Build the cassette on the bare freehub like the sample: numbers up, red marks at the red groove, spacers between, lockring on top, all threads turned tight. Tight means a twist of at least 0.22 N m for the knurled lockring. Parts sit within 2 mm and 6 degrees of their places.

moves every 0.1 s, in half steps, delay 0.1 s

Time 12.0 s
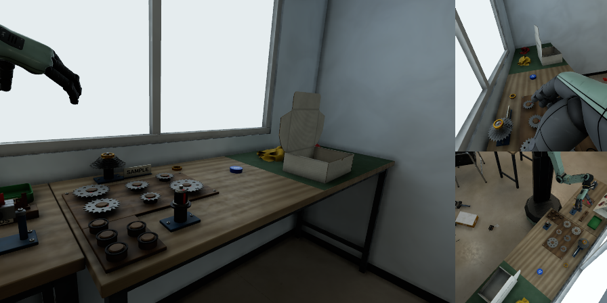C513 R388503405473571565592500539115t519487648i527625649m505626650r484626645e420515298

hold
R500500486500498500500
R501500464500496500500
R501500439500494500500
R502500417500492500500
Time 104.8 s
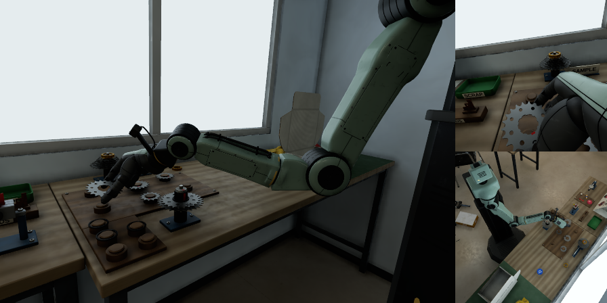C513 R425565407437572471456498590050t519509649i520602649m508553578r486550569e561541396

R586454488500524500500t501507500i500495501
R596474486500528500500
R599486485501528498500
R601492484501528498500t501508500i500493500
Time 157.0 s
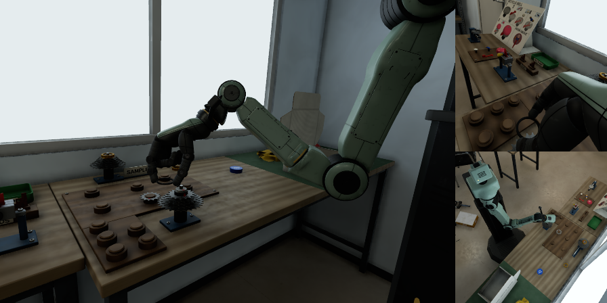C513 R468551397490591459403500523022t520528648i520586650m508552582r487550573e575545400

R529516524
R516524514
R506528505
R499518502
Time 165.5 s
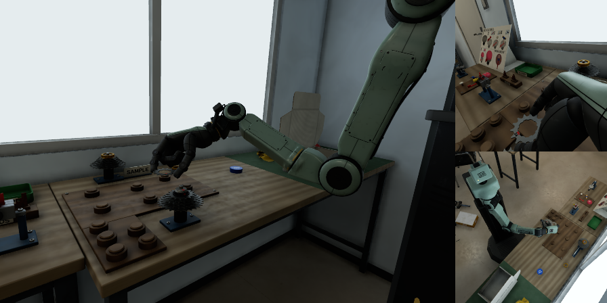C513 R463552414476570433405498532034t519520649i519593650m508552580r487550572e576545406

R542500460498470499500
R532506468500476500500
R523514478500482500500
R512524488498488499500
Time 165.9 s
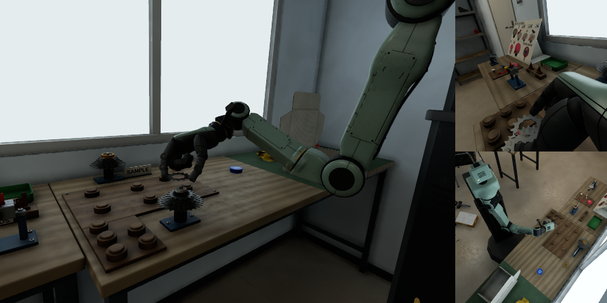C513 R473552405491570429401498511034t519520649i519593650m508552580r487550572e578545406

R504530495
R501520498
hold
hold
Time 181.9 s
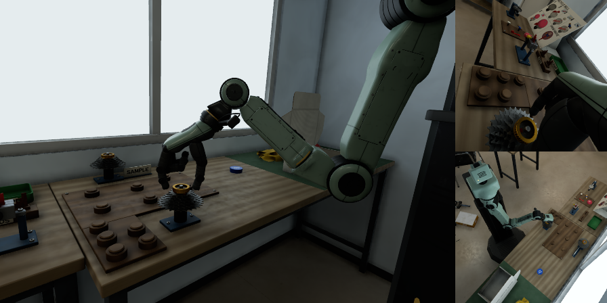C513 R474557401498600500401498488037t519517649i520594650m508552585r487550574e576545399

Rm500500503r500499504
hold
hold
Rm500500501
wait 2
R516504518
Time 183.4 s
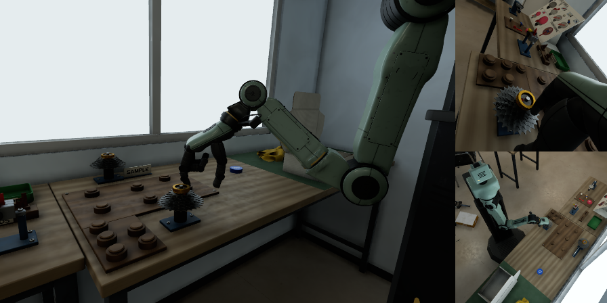C513 R487557409499600500401499487036t519517649i519593649m508552590r487548579e585547398

R508502458
R494502460501496498500i501503501
R481502463498496499500i500505501
R471502472498496499500i500507501
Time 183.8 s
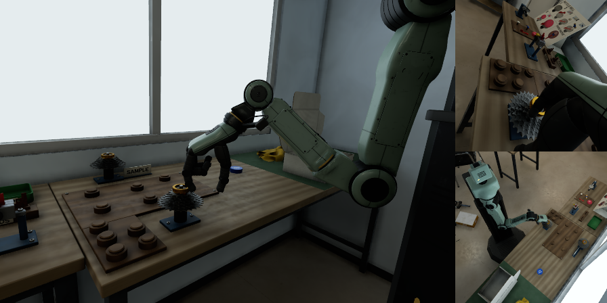C513 R489557400500600500401500484033t519517649i520587649m508552590r487548579e588547397

R464500484i499510501
R459500499500498500500i498512501
R457500512i498512501
R464500526i497511500
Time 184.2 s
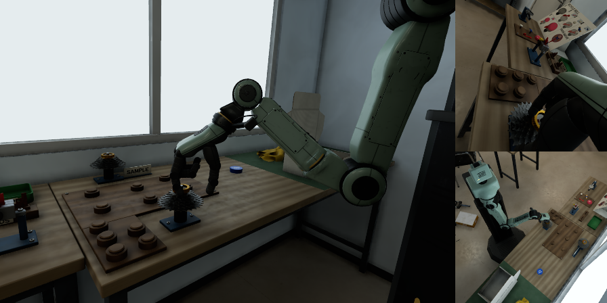C513 R482558397500600500402500482036t519518649i521594650m508552590r487548579e582546397

R475500535500500500500
R490500537i498501499
R501498536499498502500i499497500
R514500533i500495500
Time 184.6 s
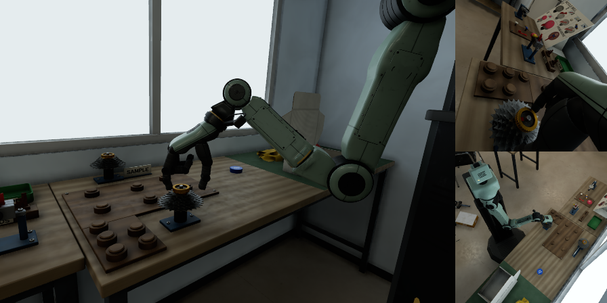C513 R478558405501600500402500481040t519517649i518601650m508552590r487548579e577545399

R525500527502498501500i501495500
R534500517i501495500
R538500504500498500500
R537500490i502495500
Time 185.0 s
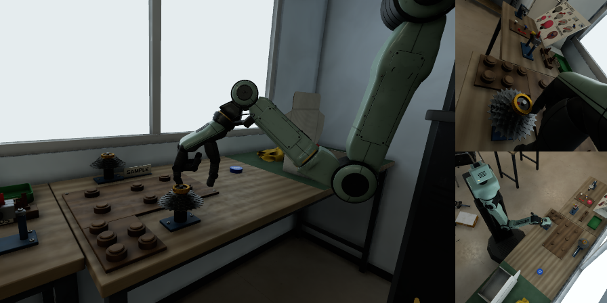C513 R483558410500600500402500480039t519517649i518598650m508552590r487548579e580546400

R532500477i502495500
R522502466501496498500i502496500
R510502458i502500500
R497502459498496499500i501503501
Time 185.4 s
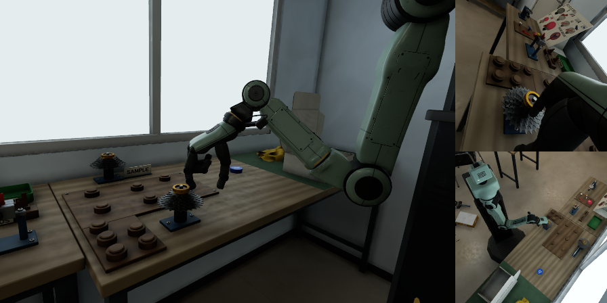C513 R489557406500600500402500479034t519517649i520590650m508552590r487548579e587547398

R484502462498496499500i501505501
R471502472i500507501
R463500481500498500500i499509501
R458500496500498500500i498511500
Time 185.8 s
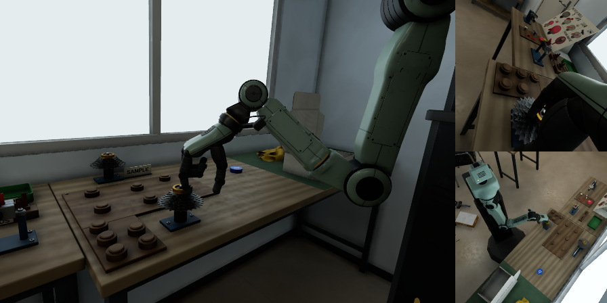C513 R486558398500600500403500477033t519518649i522587650m508552590r487548579e586547397

R458500510i498511500
R465500524500500500500i497509499
R474498534
R487498538499498502500i498499500
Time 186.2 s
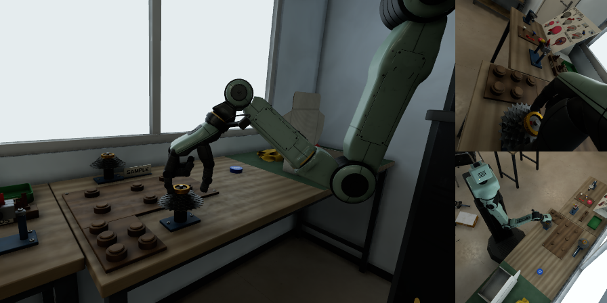C513 R478558401501600500403501475040t519518649i520601650m508552590r487548579e578546399

R500500535i499497500
R512500532i500495500
R523500528502498501500i501495500
R531500518i501495500
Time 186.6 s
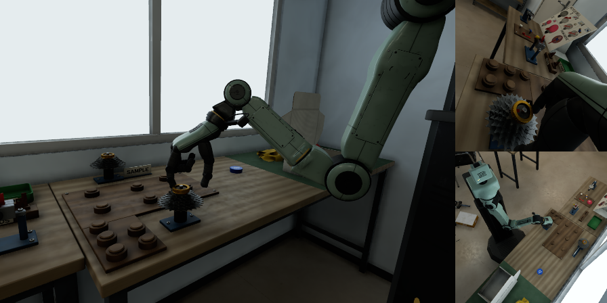C513 R479558409500600500403500474039t519517649i518599650m508552590r487548579e576545401

R536500507500498500500i501495500
R538500493i502494500
R536500479501498498500
R524500467501496498500
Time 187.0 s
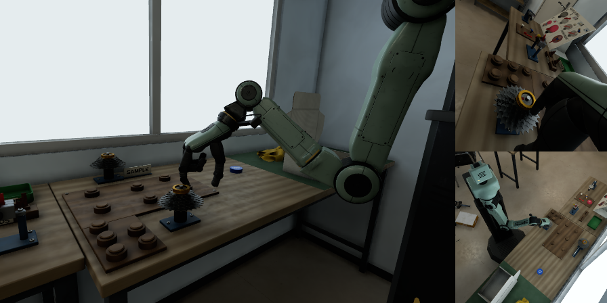C513 R487558410499600500403499474036t519517649i519593650m508552590r487548579e582546400

R512500459
R498500460498496499500i501503501
R486502463i501505501
R475502469i500507501
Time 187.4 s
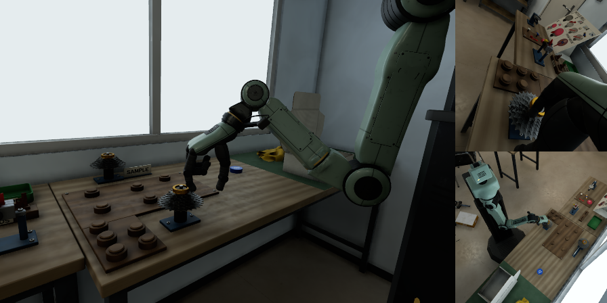C513 R489558402500600500404500472033t519517649i521587650m508552590r487548579e586547398

R466500478500496500500i499510501
R459500493i498512501
R457500507i498512500
R461500522500500500500i497510500
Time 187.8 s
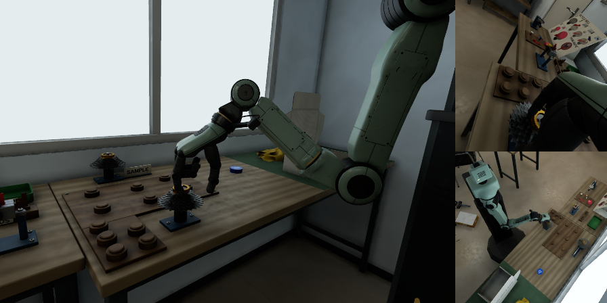C513 R482558398500600500405500469036t519518649i522594651m508552590r487548579e581546398

R472500533i497504499
R484498536i498500500
R497498536499498502500i499497500
R511498534i501495500
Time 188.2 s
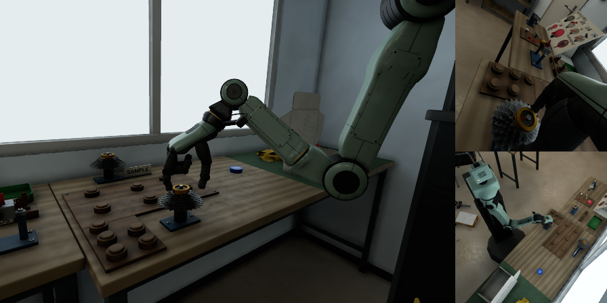C513 R477558405500600500405500469040t519517649i518601650m508552590r487548579e575545401

R522500530502498501500i501495500
R530500520i501495500
R533500508500498500500i501495500
R523500502
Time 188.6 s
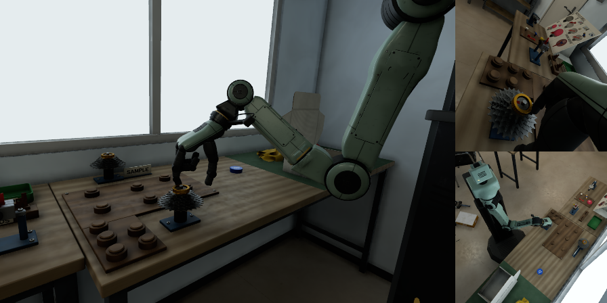C513 R482558411500600500405500468039t519517649i518598650m508552590r487548579e577545402

Ri502495500
hold
hold
Ri502498500
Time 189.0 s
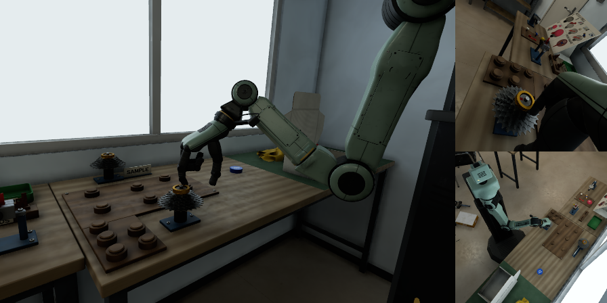C513 R484558412500600500405499467036t519517649i519593650m508552590r487548579e579546401

R508500493
R522500486501498498500i501499500
R527500475i501501500
R523500464500496500500
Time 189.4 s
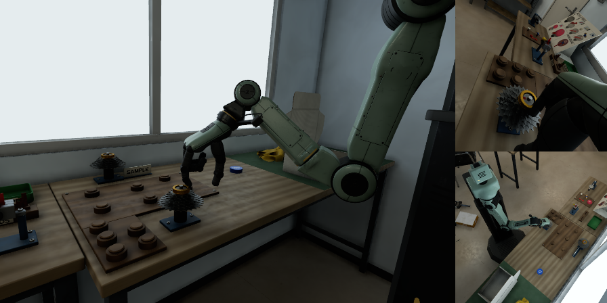C513 R487558410500600500405500467035t519517649i519590650m508552590r487548579e581546401

R509500460i501504500
R494502460498496499500i501506500
R481502465i500507500
R470500473500498500500i499509501
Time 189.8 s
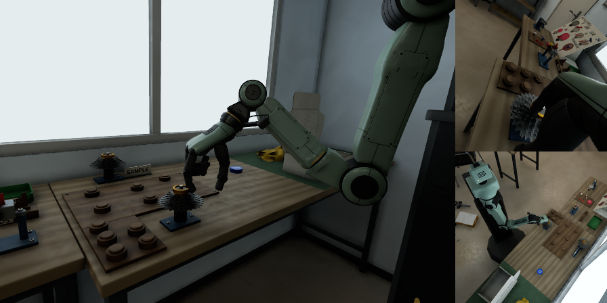C513 R488558402500600500406500465033t519518649i521588649m508552590r487548579e584547399

R463500485500498500500i498511501
R457500498i498512501
R457500512i497510500
R464500526500500500500
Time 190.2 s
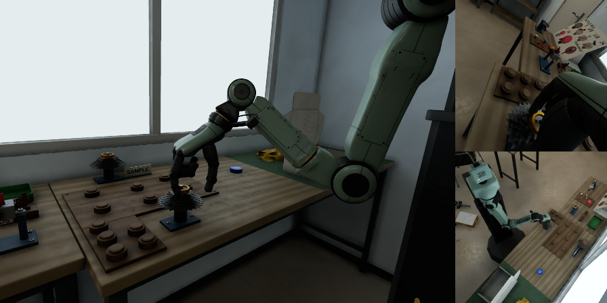C513 R481558399501600500407500463039t519518649i521599650m508552590r487548579e579546399

R476498533499498502500
R491498535i499496500
R504498535502498501500i500495500
R514500533i501495500
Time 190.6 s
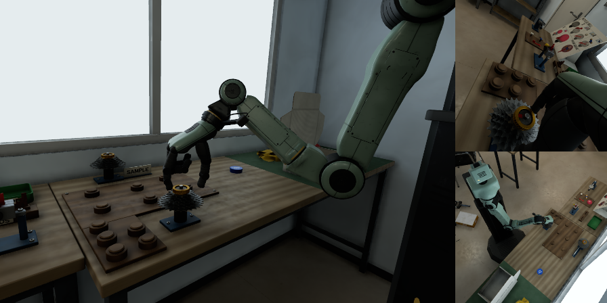C513 R477558407500600499407500462039t519517649i518599650m508552590r487548579e573545402

R523500526500498500500i501495500
R534500517i501495500
R540500505500498500500i501494500
R539500491i502494500
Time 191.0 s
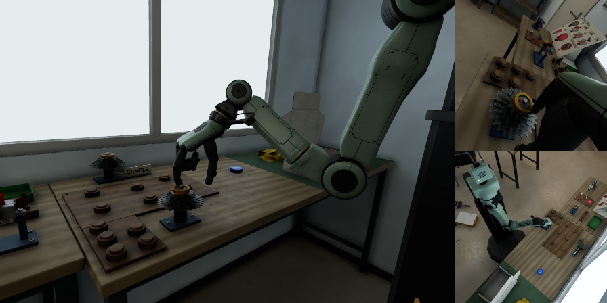C513 R482558412500600500408500462038t519517649i518597650m508552590r487548579e576545403

R532500477501496498500i502495500
R522500466i502498500
R509502460
R498500460500498500500i501503501
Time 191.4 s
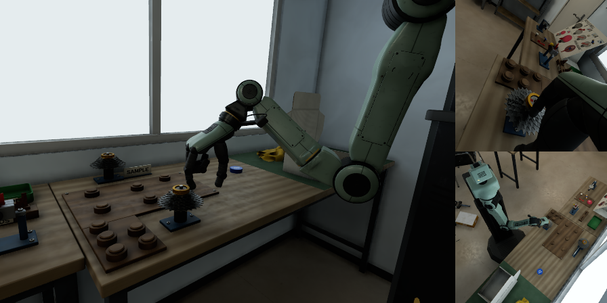C513 R489558407500600500408500460034t519517649i520589649m508552590r487548579e582546400

R486500463500496500500i500506501
R472500470i500508501
R463500481i499510501
R458500496500498500500i498512500
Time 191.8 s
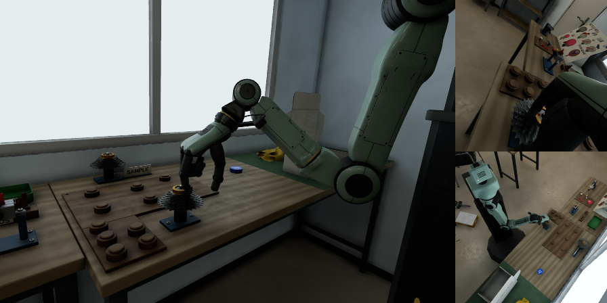C513 R486558400500600500409500458033t519518649i522588650m508552590r487548579e581546399

R459500512i497511500
R462500525499500502500i497507499
R474500532499500502500
R488498536i499498500
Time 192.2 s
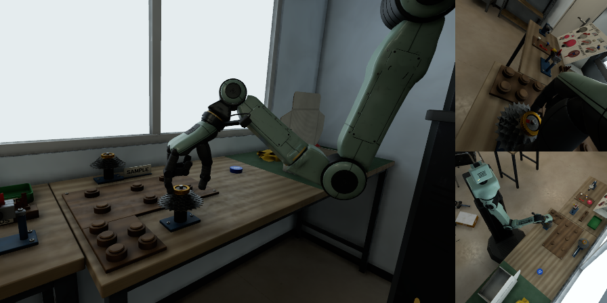C513 R477558403500600500410500457040t519518649i519600650m508552590r487548579e574545401

R501498536500498500500i500495500
R511498534i500495500
R523500528500498500500i501494500
R533500519i501494500
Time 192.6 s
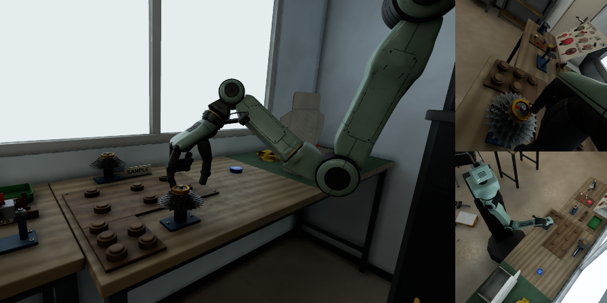C513 R478558410500600500410500456039t519517649i518599650m508552590r487548579e572544404

R537500506500498500500i501494500
R537500490
R533500480501496498500i502496500
R526502466
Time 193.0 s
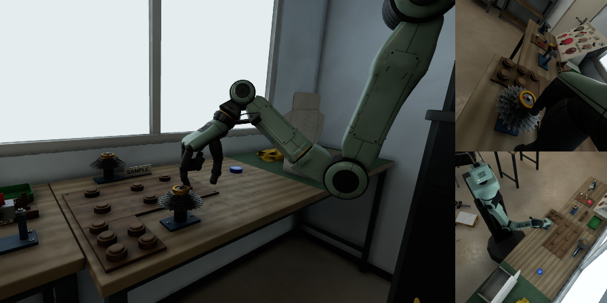C513 R486558412500600500410500456036t519517649i519592650m508552590r487548579e577545403

R514502460500496500500
R500500461i500503501
R487500466i500505501
R474500471500496500500i500508501
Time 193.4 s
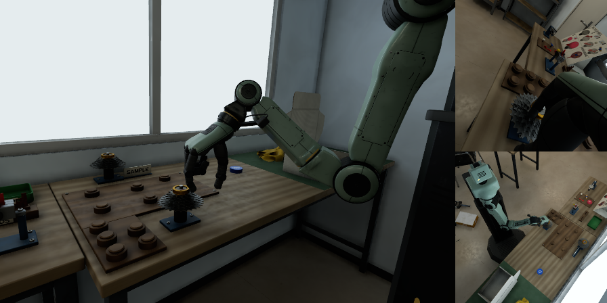C513 R488558404500600500411500454033t519517649i521587650m508552590r487548579e581546400

R465500480i499512501
R458500492i498515501
R452498505500500500500i497516501
R448498518499500502500i496517500
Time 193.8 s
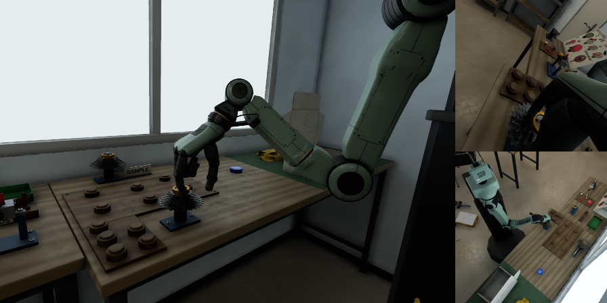C513 R482558399501600500413501451034t519518649i522589650m508552590r487548579e577545400

R458500520499496502500i496509499
R481500509499488502500i499498499
R496500498499480502500i500493500
R500498496499472502500i501493500
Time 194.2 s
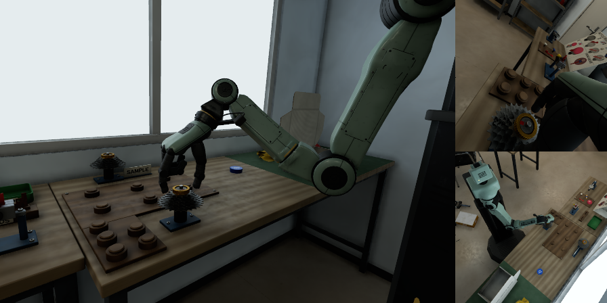C513 R475558402500600499416500446040t519517649i518600650m508552590r487548579e569544403

R498500499499466502500i501496500
R496502500498466504500
R498502499497470501500
R501500498498478499500
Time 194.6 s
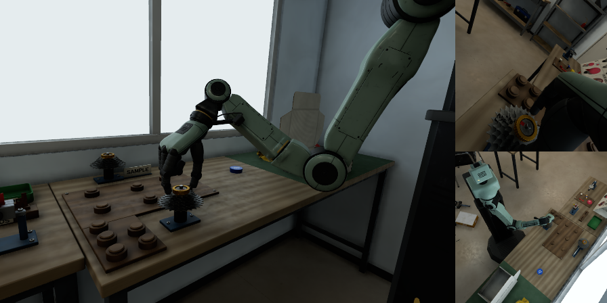C513 R474558402498600498432498427037t519517649i519595650m508552590r487548579e564542405

R500498500499488502500
R500500500
hold
hold
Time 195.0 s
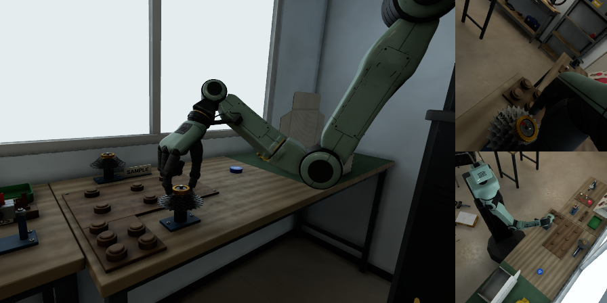C513 R474558402498600498438497421037t519517649i519595650m508552590r487548579e562541407

Rt500501500i500498500
Rt500504500i500495500
R500500500501498498500t500508500i500492500
Rt500510500i500490500
R500500500500500500500t501511499i501489500
Rt501511499
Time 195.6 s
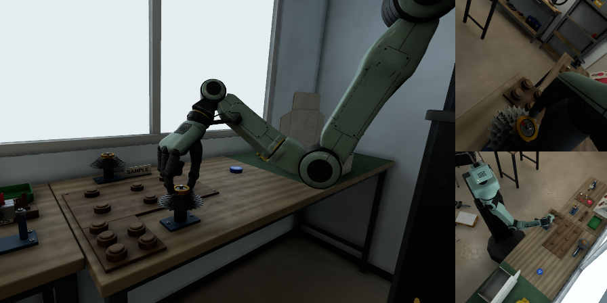C513 R474558402499600498439498421026t519524649i519587650m508552590r487548579e561541407

Rt500502499i500497499
Rt501509498i501489497m500500497r500500498
Rt502516496i503482495m500499496r500500496
Rt502519495i503479495
R500498500500502500500t502520495m500500496r500500496
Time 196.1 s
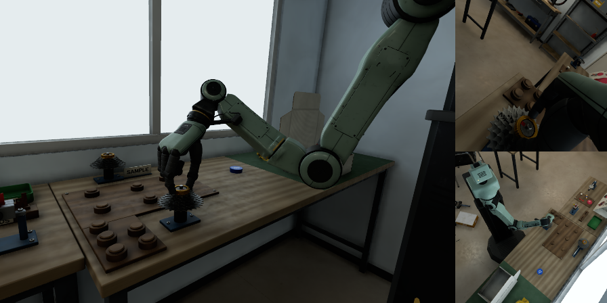C513 R474558402498600498439498421021t519528648i520585650m508552587r487548577e562541407

R503498499500508500500m500500496r500500497
R503498499500514500500t502519496m500500496r500500497
R500498500500516500500m500500496r500501497
R500498500500518500500
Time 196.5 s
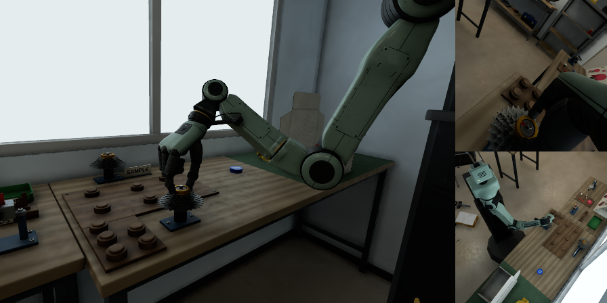C513 R474558402499600498434498425020t518529648i520584650m508552582r487548573e563542406

R500500500500518500500m500500496r500501497
R500500500500518500500
R502500501500518500500t505520495m500501497r500501497
R500500500500518500500
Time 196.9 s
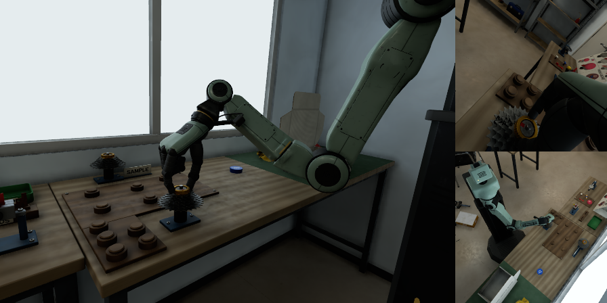C513 R474558402498600498425497434020t517528648i520584650m508552578r487550570e566543405

R501500498500518500500
R503500499502518501500m500501499r500501499
R500500500502518501500
R500500500500518500500
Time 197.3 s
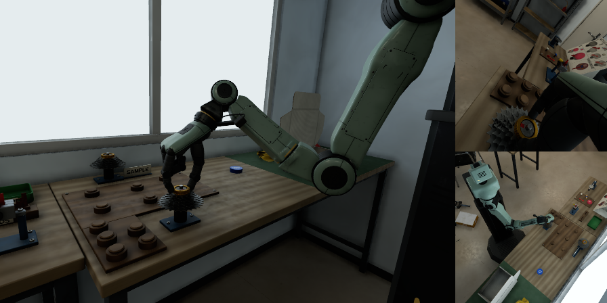C513 R474558402498600499416497445021t517528648i520584650m508553576r487551568e569544403

R501500498500518500500
R501500498500518500500
R500500500500518500500t506520495
R500500500500518500500
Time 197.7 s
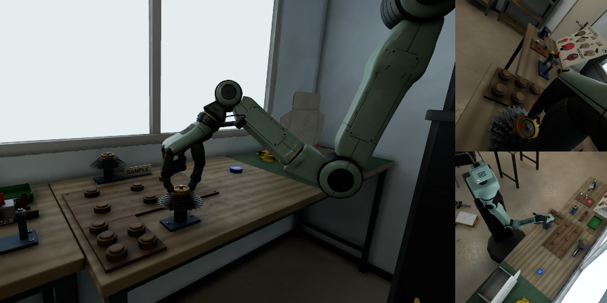C513 R474558402498600499410497457021t517528648i520584650m508554576r487551567e572544402

R501500498500518500500
R501500498500518500500
R500500500500518500500
R500500500502518501500
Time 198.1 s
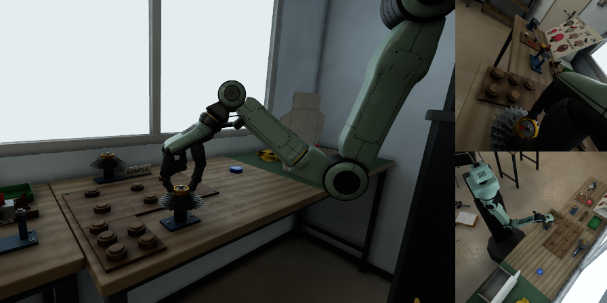C513 R474558401498600499405497470021t518529648i520583650m508554576r487551567e575545400

R500500500502518501500
R500500500500520500500
R500502500500520500500
R500502500500518500500
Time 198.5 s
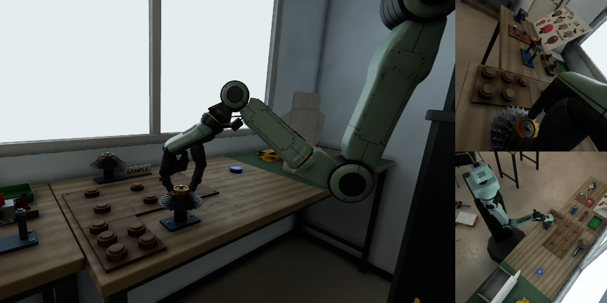C513 R474558402497600499401497483021t518529648i520583650m508554576r487551567e577546399

R500500500500518500500
R500500500500518500500
R500502500500518500500
R500502500500518500500
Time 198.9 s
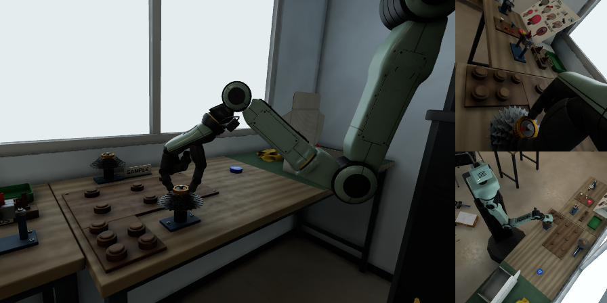C513 R474558402497600500400497497021t518529648i520583650m508554576r487551567e578546398

R500500500500518500500t507519495
R500500500500518500500
R500502500500520500500
R500502500502520501500
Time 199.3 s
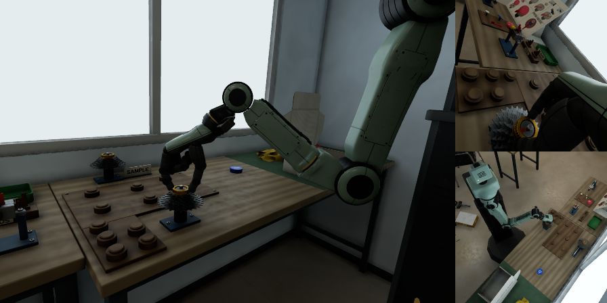C513 R474558402497600500401497510021t518529648i520583650m508554576r487551567e579546397

R501502498503518499500
R501502498501518498500
R500502500500518500500
R500500500500518500500
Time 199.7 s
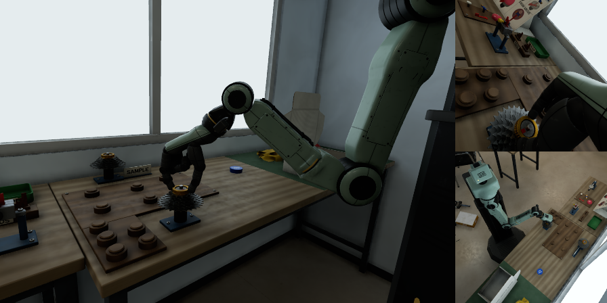C513 R474558402498600501403497524020t519529648i520583650m508554576r487551567e579546396

R500500500500520500500
R500502500500520500500
R500502500500518500500
R500502500500518500500
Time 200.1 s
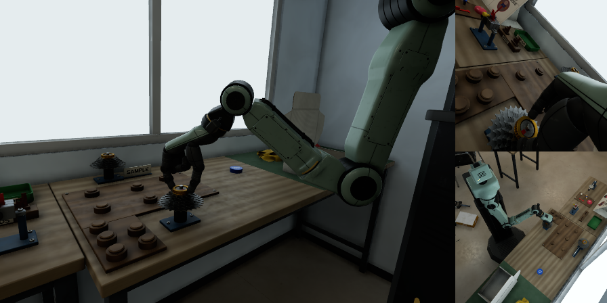C513 R474558402497600501407497537021t519529648i520583650m508554576r487551567e579546395

R500502500500520500500
R501502498500520500500
R501502498501518498500
R500502500501518498500t508519496
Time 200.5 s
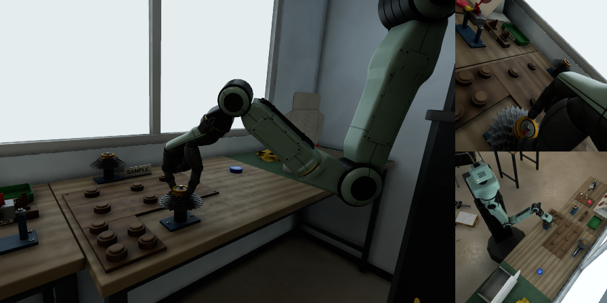C513 R474558401497600501413497549020t518529648i520583650m508554576r487551567e578546394

R500502500500520500500
R500502500500520500500
R500502500500520500500
R501502498501518498500
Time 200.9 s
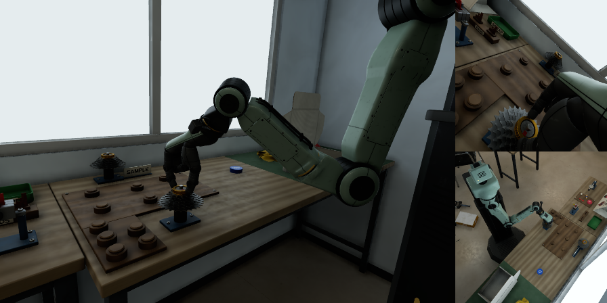C513 R474558402497600502421497561021t518528648i520583650m508554576r487551567e575545394

R501502498501518498500
R500502500500520500500
R500502500500520500500
R501502498500520500500t509520495
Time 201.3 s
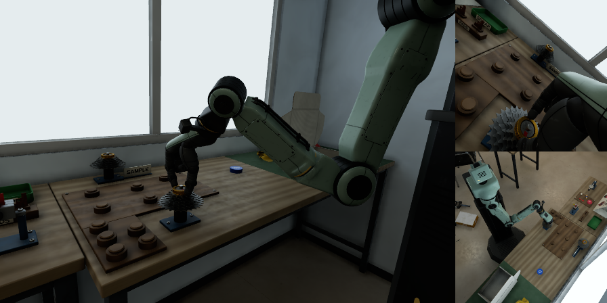C513 R474558402498600502429497571021t518528648i521583650m508554576r487551567e573545392

R501502498501520498500
R500502500499520497500
R500502500498520499500
R501502498500518500500t510519496i501482495
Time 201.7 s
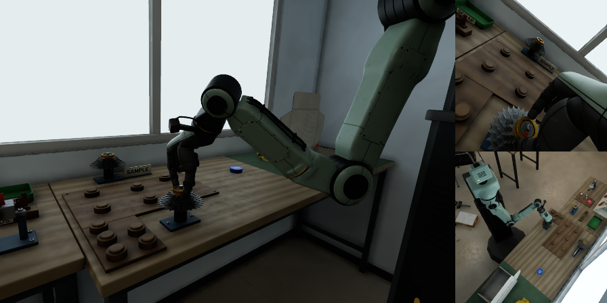C513 R474558402498600502440497580021t518528648i521583650m508554576r487551567e570544391

hold
hold
hold
R500500500500500500500
